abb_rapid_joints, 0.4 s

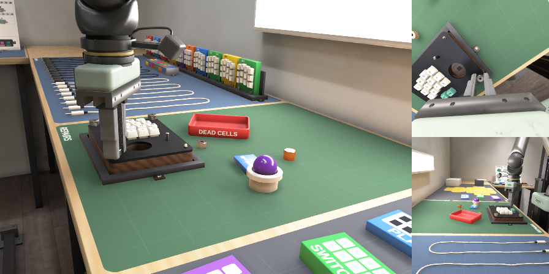R joints 108 28 44 132 -37 33 -91, 170 -343 45, 0 0 -100, -83 56 0, 15. Torso joints 481. Base. Camera -315 -247 235, 84 -42 -34, -43 -90 3
MoveAbsJ [107.9,27.6,44.2,132.3,-37.2,32.6,-90.8], vmax, fine, tool0;
g_MoveTo 15.3;
Set_torso [481.0];
Set_base [0.0,0.0,0.0];

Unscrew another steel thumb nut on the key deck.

MoveAbsJ [116.8,32.9,55.5,132.1,-47.3,37.7,-129.3], vmax, fine, tool0;
g_MoveTo 0.0;
Set_base [-0.1,0.0,0.0];
